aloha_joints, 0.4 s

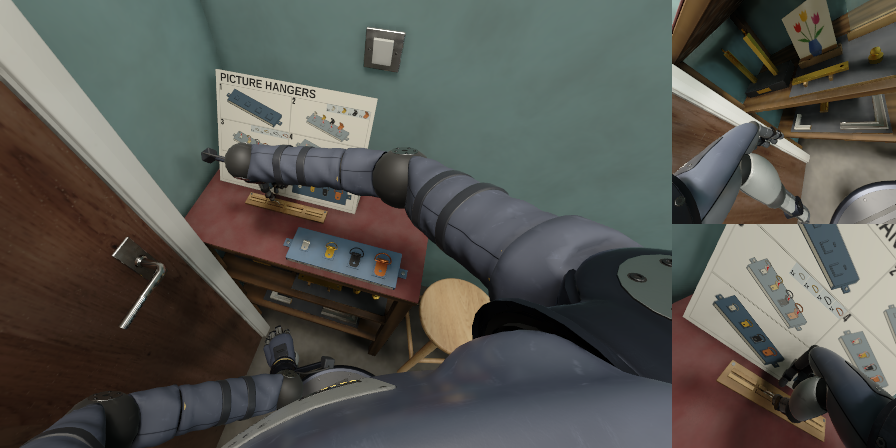R joints 62 5 -82 57 32 -82 97, 638 -50 915, -8 6 -100, 77 -63 -10, 4, tips 15 33 124, 16 60 125, 6 43 74, -10 40 66, -22 39 59. L joints 27 14 -114 72 -16 -64 121, 291 45 641, 0 0 -100, -100 0 0, 96, tips 15 12 123, 21 -106 124, 4 -106 125, -13 -107 122, -28 -104 102. Torso joints 837. Base. Head -21 57. Camera 115 -24 1535, 50 -20 -84, -37 -93 0
[0.475, 0.246, -1.991, 1.259, -0.283, -1.119, 2.120, 1.00, 0.015, 0.012, 0.123, 0.021, -0.106, 0.124, 0.004, -0.106, 0.125, -0.013, -0.107, 0.122, -0.028, -0.104, 0.102, 1.085, 0.096, -1.434, 0.998, 0.559, -1.426, 1.693, 0.04, 0.015, 0.033, 0.124, 0.016, 0.060, 0.125, 0.006, 0.043, 0.074, -0.010, 0.040, 0.066, -0.022, 0.039, 0.059, 0.837, 0.000, 0.000, 0.000, -0.375, 1.003]

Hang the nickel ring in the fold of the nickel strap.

[0.476, 0.246, -1.991, 1.259, -0.283, -1.119, 2.120, 1.00, 0.015, 0.012, 0.123, 0.021, -0.106, 0.124, 0.004, -0.106, 0.125, -0.013, -0.107, 0.122, -0.028, -0.104, 0.102, 1.076, 0.093, -1.442, 0.995, 0.542, -1.415, 1.707, 0.05, 0.015, 0.032, 0.124, 0.016, 0.061, 0.125, 0.006, 0.043, 0.074, -0.010, 0.040, 0.066, -0.021, 0.039, 0.059, 0.837, 0.000, 0.000, 0.000, -0.374, 1.001]
